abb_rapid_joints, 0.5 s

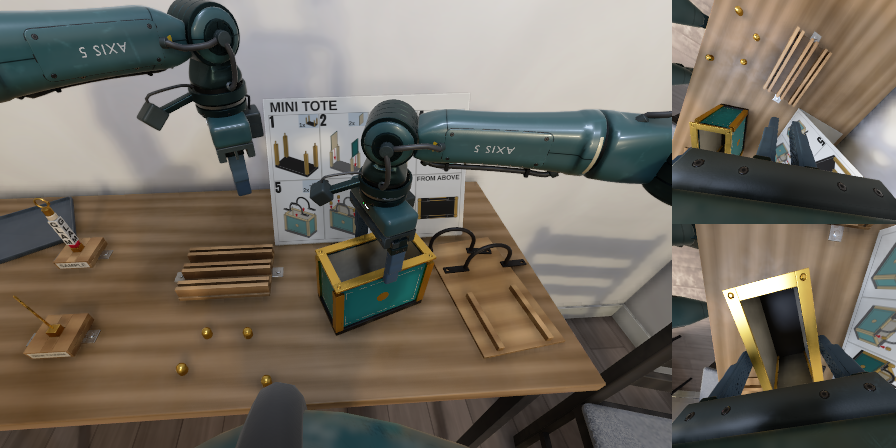R joints 89 37 -94 105 -91 86 -36, 441 -128 134, 0 0 -100, 97 24 0, 89. L joints 106 16 -105 71 -72 86 -24, 541 70 222, 0 0 -100, 97 24 0, 17. Torso joints 390. Base. Head -9 43. Camera 111 -13 523, 72 -11 -69, -15 -99 0
T_ROB_R: MoveAbsJ [89.5,36.7,-93.7,104.6,-91.3,86.1,-35.8], vmax, fine, tool0;
T_ROB_R: g_MoveTo 88.8;
T_ROB_L: MoveAbsJ [106.3,16.2,-104.5,71.2,-71.9,85.8,-23.8], vmax, fine, tool0;
T_ROB_L: g_MoveTo 16.7;
Set_torso [390.1];
Set_base [0.0,0.0,0.0];
Set_head [-8.8,43.4];

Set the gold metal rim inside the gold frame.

T_ROB_R: MoveAbsJ [88.8,36.6,-94.0,104.5,-92.1,85.5,-35.8], vmax, fine, tool0;
T_ROB_R: g_MoveTo 79.5;
Set_base [-0.1,0.0,0.0];
Set_head [-8.9,43.4];
